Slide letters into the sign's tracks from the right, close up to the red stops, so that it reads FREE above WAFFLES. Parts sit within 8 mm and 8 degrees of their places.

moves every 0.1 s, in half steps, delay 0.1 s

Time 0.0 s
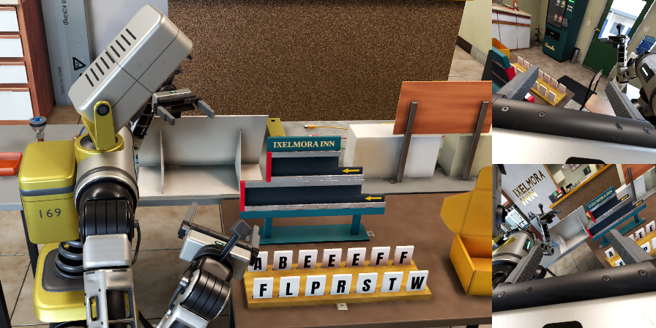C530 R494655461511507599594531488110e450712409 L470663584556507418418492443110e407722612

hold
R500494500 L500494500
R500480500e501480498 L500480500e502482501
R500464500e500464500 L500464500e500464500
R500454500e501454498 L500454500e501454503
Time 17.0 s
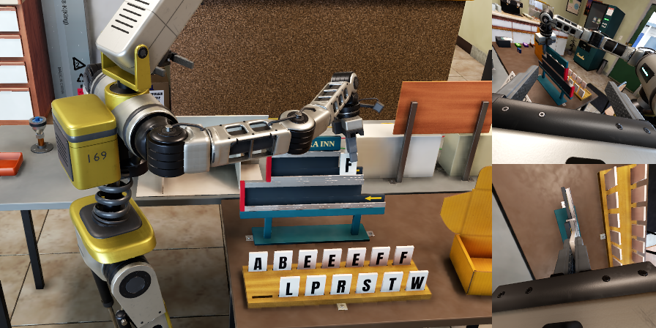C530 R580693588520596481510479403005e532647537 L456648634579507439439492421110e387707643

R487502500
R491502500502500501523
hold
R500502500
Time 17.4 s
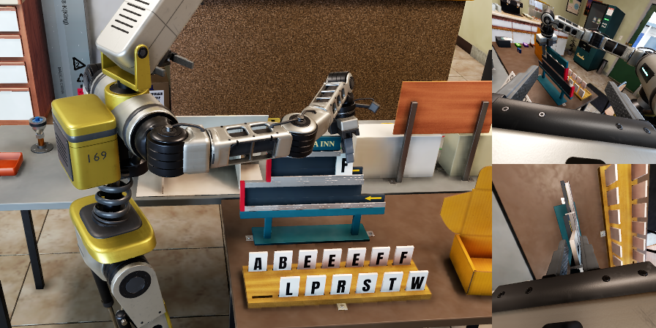C530 R577694588520596482510479403028e533648535 L455648635579507439439492421110e387707643

hold
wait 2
R501488503
R502474505
R503460506
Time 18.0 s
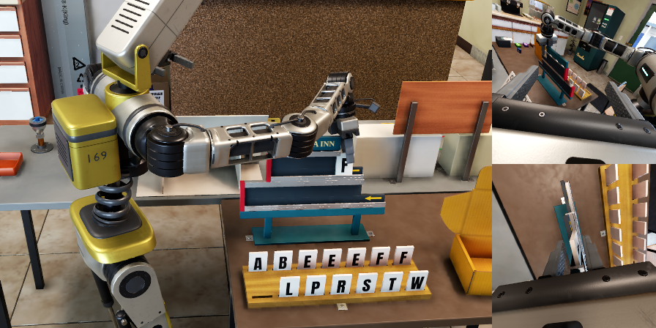C530 R577693588520596482510480403028e533648535 L456648635579507439439492421110e387707643

R507452499
R507454470501500498500
R504464438505500496500
R501480414506500497500
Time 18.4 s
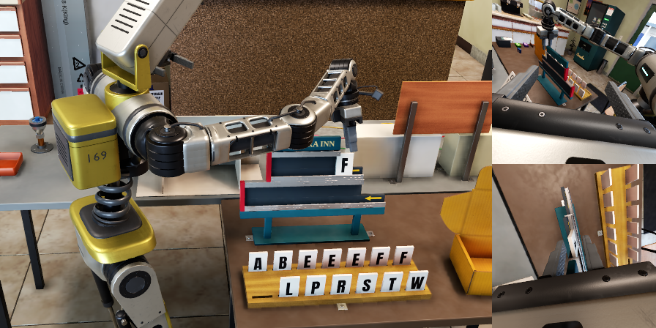C530 R578683587520596482510480403028e533643534 L455648635579507439439492421110e387707643

R494498406506500497500e521500382
R489522410506500497500
R488542416506500497500
R489556424506500497500
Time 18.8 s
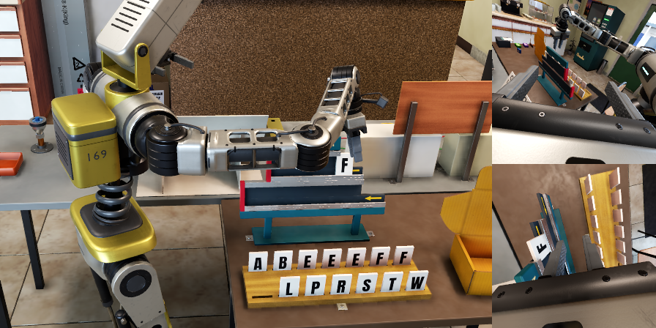C530 R577683567524596487509485402028e537644509 L455648635579507439439492421110e387707642

R490560426506500497500
R489562428506500497500
R489562428506500497500
R489564428506498497500
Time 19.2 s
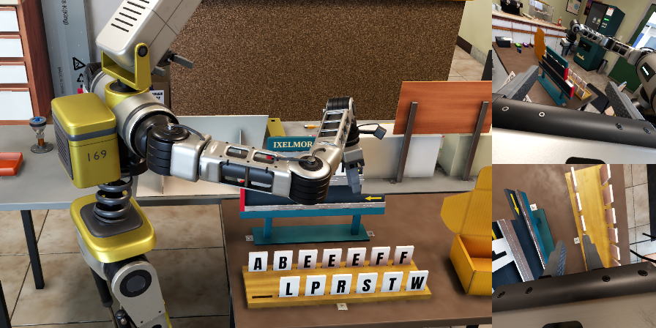C530 R575696550527596492509489401028e534651488 L455648635579507439439492421110e387707642

R489564428506498497500
R490562426505500496500
R490562426505500496500
R491562429507500495500
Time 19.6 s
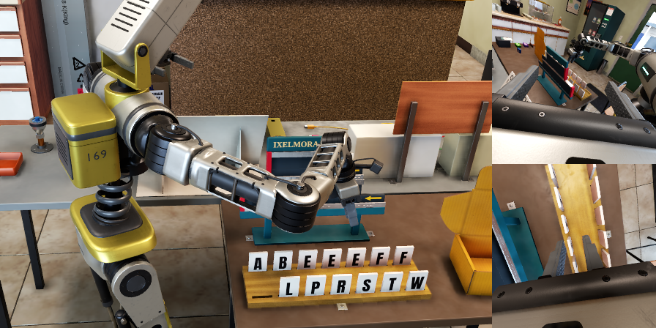C530 R573710534530595497509493401028e526655470 L456648635579507439439492421110e387707642

R490562433509500496500
R491562445506500497500
R494560456504500497500
R496548470
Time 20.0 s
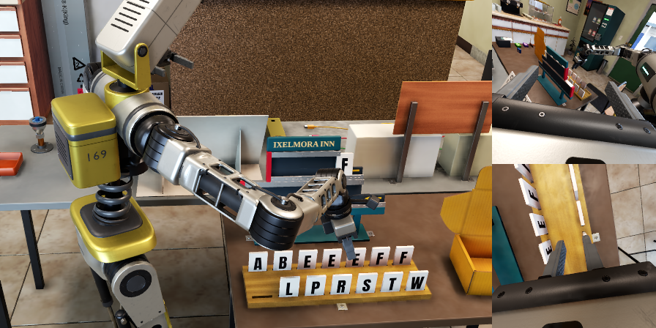C530 R570723520533594502509499400028e517655458 L455648634579507439439492421110e387707642

R498534483501500498500
R499516493
hold
R500500500
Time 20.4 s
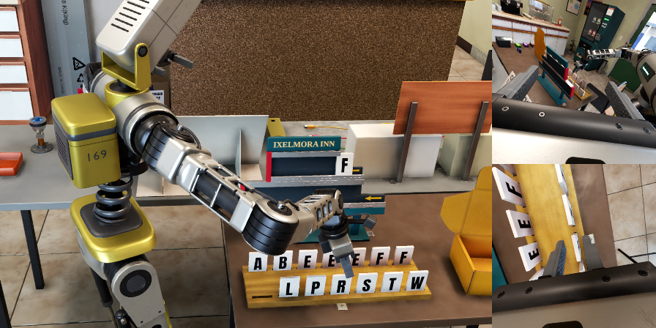C530 R570731515534594503509499400028e515656456 L456648635579507439439492421110e387707642

hold
R502502501
R502508501
R500518500502498501500
R500526500
R502528501
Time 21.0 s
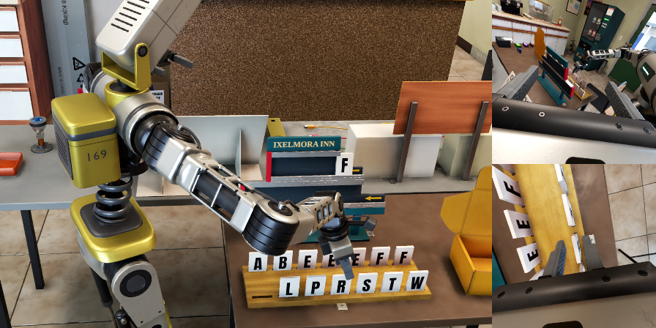C530 R570733515534594503510500400028e515656456 L456648635579507439439492421110e387707642

R502520501
R502510501
hold
hold
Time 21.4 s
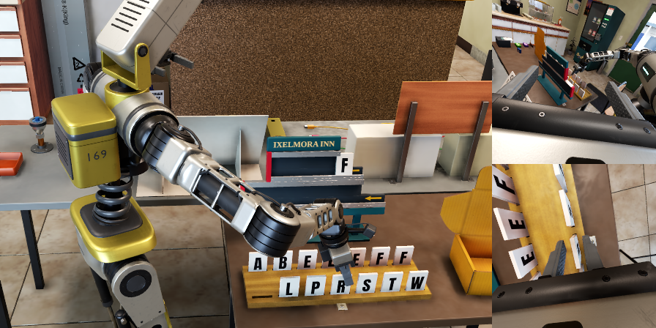C530 R570738516534594504510500401028e516658458 L456648635579507439439492421110e387707642

R498500499500500500472
hold
R500500500
hold
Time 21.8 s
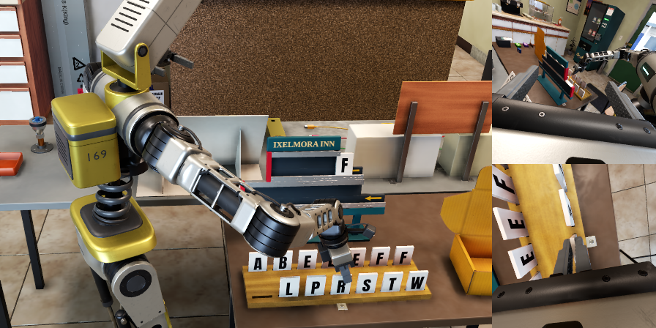C530 R570738515534594504510500401006e516658457 L456648635579507439439492421110e387707642

R500498500
R500488500
R500472500
R500452504
R501434507498500499500
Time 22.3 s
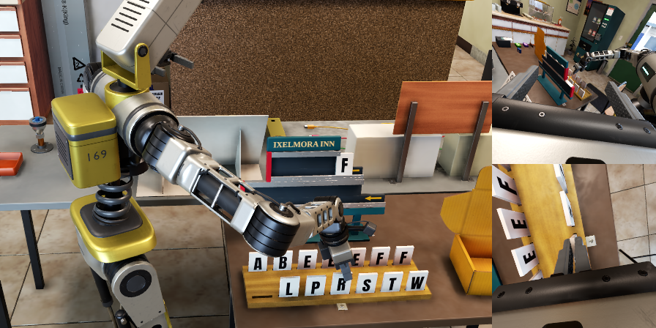C530 R570735515534594504510500401005e515657457 L456648635579507439439492421110e387707642

R500418516496500500500
R501408528494500499500
R508414548493500501500
R517426561493500501500
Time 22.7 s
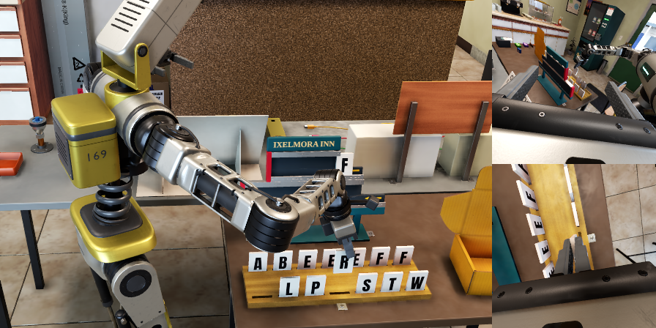C530 R570718519535594501510498401005e516654457 L455648634579507439439492421110e387707642

R525438575494500499500
R530448582494500499500e555498580
R533454586492500498500
R533454586492500498500
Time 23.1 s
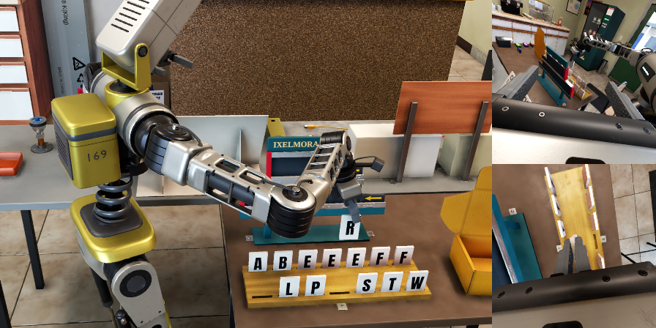C530 R575703535534594497510493401005e527654471 L456648634579507439439492421110e387707642

R531454585494500499500
R532454583494500499500
R533454586494500499500
R533454586495500497500
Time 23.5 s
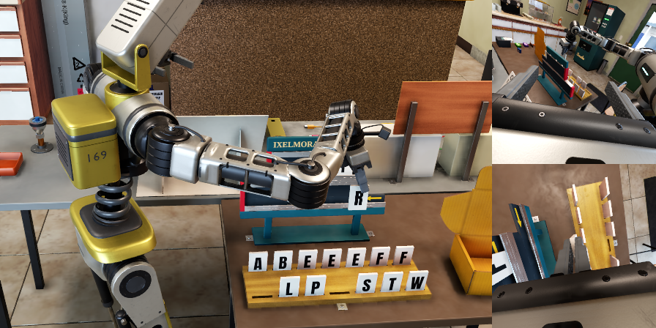C530 R582693554535593491510487401005e535652493 L456648634579507439439492421110e387707643

R530458584495500497500
R528468583494500499500
R523488580494500499500
R515506577495500497500
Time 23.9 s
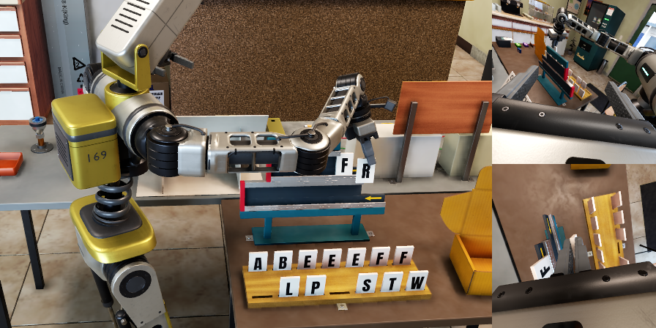C530 R589684572535593487510482402005e537646517 L456648634579507439439492421110e387707643

R507512558
R502512538
R502508517
hold
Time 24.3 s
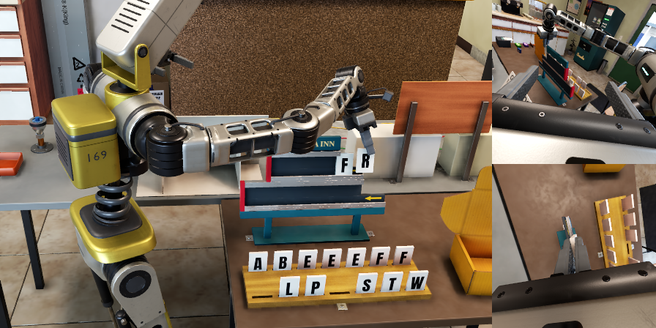C530 R591686585536592484510480403005e533644533 L455648635579507439439492421110e387707643

R500502500
hold
R499502502
R499504511
R497510519499498502500
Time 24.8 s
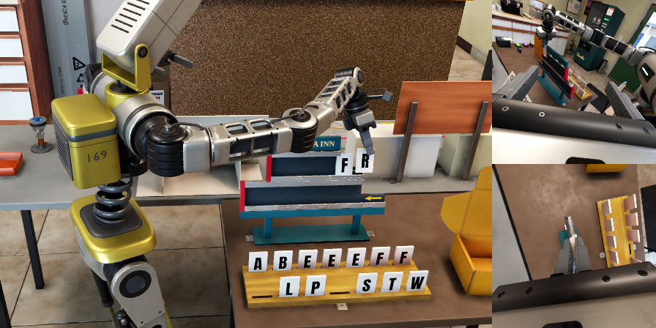C530 R591686586536592485510480403005e533645534 L456648635579507439439492421110e387707643

R497514519
R499516511500500500500
R499518502
R497516496
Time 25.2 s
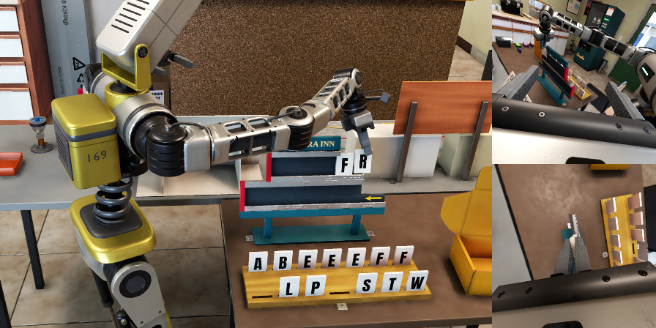C530 R590689590536592484511479403005e531645538 L455648635579507439439492421110e387707643

R488510496
R477504497
R469500495
R466500495
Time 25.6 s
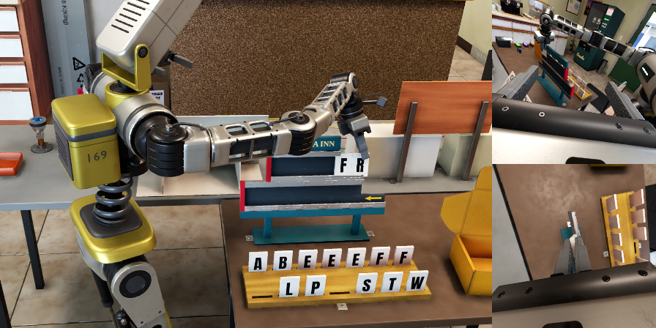C530 R588691589536592484510479403005e533647535 L456648635579507439439492421110e387707643

R466502495
R470502497
R481500497
R491500500500500500523
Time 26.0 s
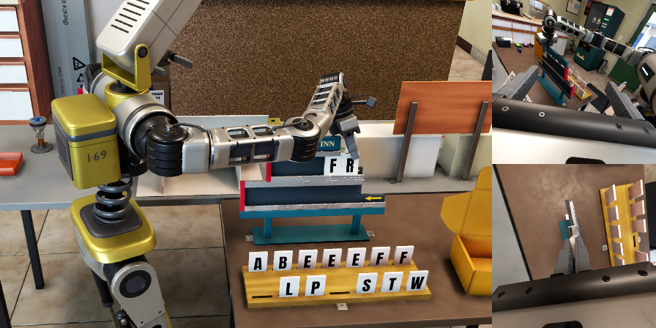C530 R581691588536592485510480403005e534648530 L455648635579507439439492421110e387707643

hold
R498500499
hold
hold
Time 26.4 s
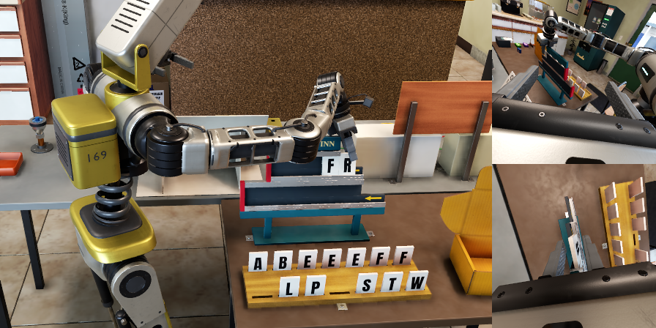C530 R579691588536592485510480403028e534649529 L455648635579507439439492421110e387707643

hold
R503488504
R503476506
R503460506
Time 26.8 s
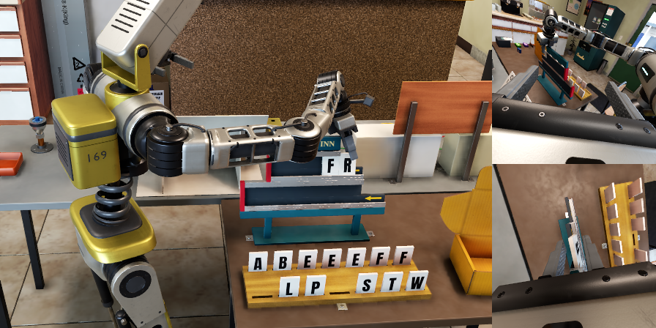C530 R580690588536592485510480403028e534648530 L456648635579507439439492421110e387707643

R505452498
R505454471502500501500
R502464437504500502500
R492482414506500501500
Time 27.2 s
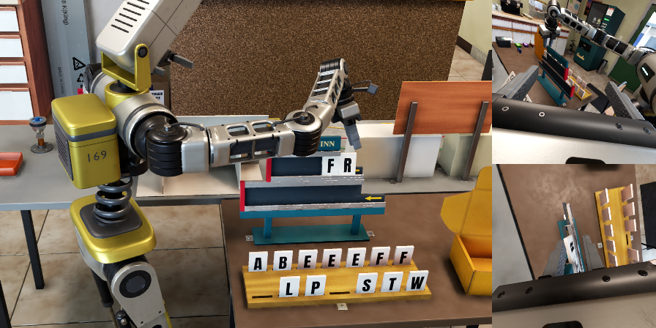C530 R580680585536592485511480403028e535643529 L455648635579507439439492421110e387707643

R479502409506500501500
R467530418506502501500
R459554432506502501500
R457570445506500501500
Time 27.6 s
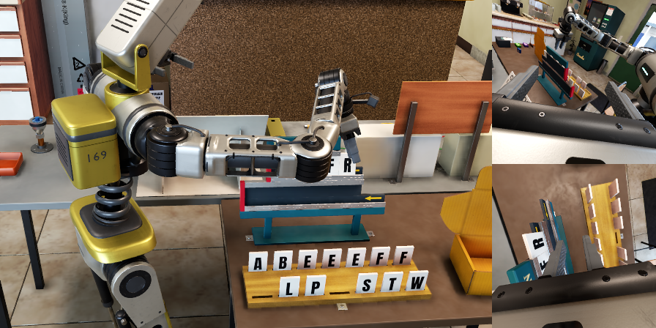C530 R575683566535593490510486402028e537646506 L455648635579507439439492421110e387707643

R458578452508500502500
R457580454507500504500
R457578454505500503500
R457578454506500501500
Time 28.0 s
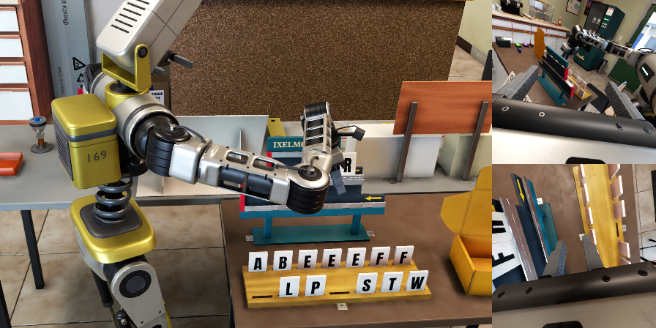C530 R566700555534594495510491401028e534655489 L456648635579507439439492421110e387707643

R457578454506500501500
R458578455508500502500
R461576458508500502500
R468572462
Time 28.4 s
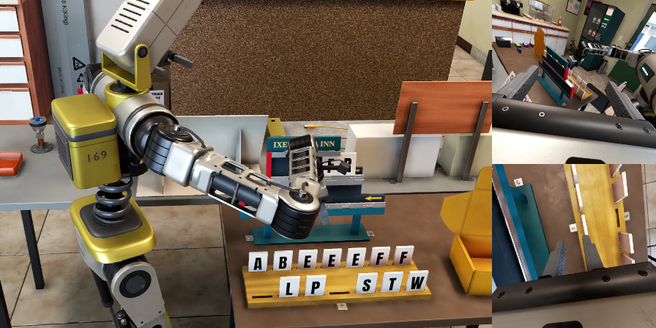C530 R556717545534594500510497401028e528661475 L456648635579507439439492421110e387707643

R474566468504500502500
R483552477
R490536485502500501500
R497518494
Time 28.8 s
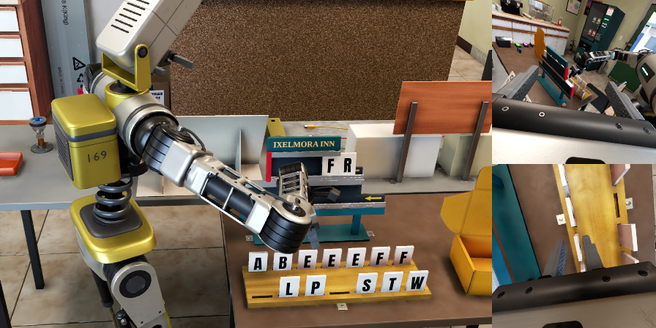C530 R551730539533594503510499401028e523664468 L455648634579507439439492421110e387707643

hold
hold
R500508500e504496502
R500518500
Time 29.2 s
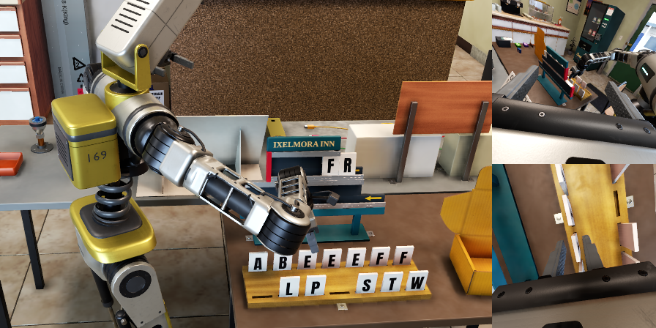C530 R551731539533594503510499401028e522664467 L455648635579507439439492421110e387707643

R502526501503502499500
R500528500
R500520500
R500510500
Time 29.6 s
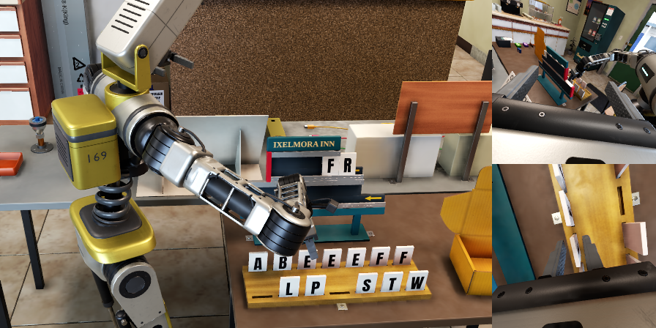C530 R551737539533594504509500400028e522665468 L456648635579507439439492421110e387707643

R500504500
hold
R500500500500500500471
hold
hold
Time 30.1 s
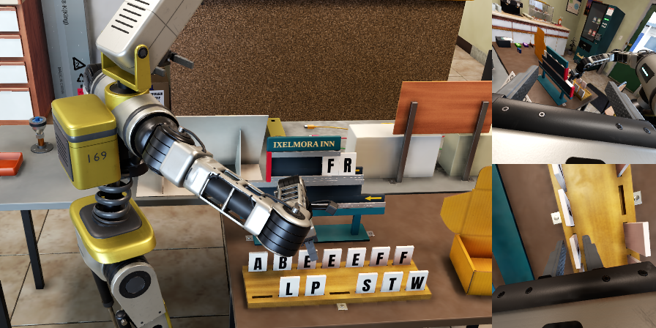C530 R551738539533594504510500400028e522666468 L456648635579507439439492421110e387707643

hold
R500498500
R500488500
R500474500
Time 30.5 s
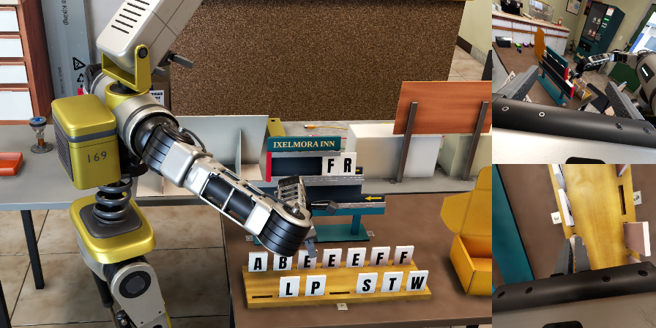C530 R551737539533594503510500400005e522666468 L456648635579507439439492421110e387707643

R500454504
R501438507497500501500
R500422513496500500500
R504412522494500499500
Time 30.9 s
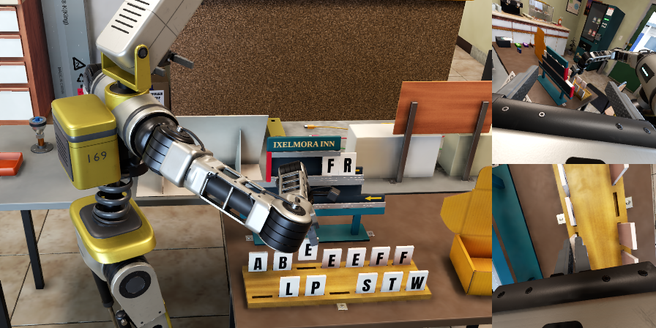C530 R551726540533594502510499400005e523663468 L456648635579507439439492421110e387707643

R517414532493500501500
R535422540493500501500e533478552
R550436545494500499500
R563446548492500498500
